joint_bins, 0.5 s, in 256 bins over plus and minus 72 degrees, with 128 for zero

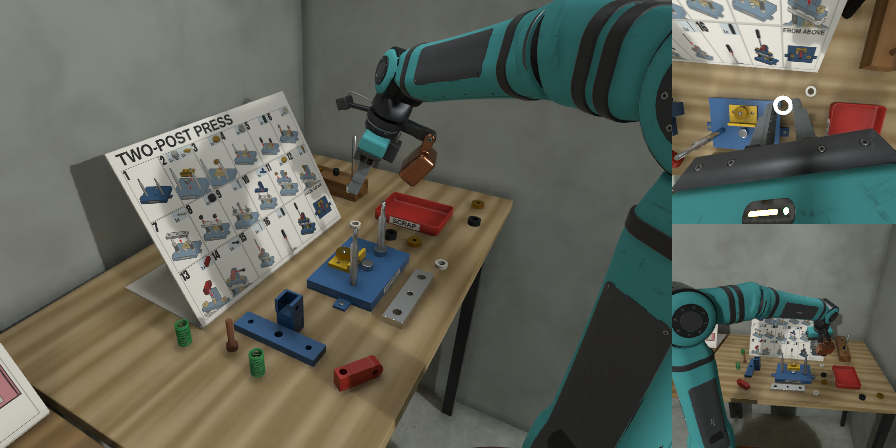R joints 58 -7 114 19 63 115, 405 -434 130, 34 -1 -94, -1 -100 0, 24. Camera 245 383 530, 20 -84 -51, -97 -24 1

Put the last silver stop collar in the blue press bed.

117 108 139 123 132 149 2
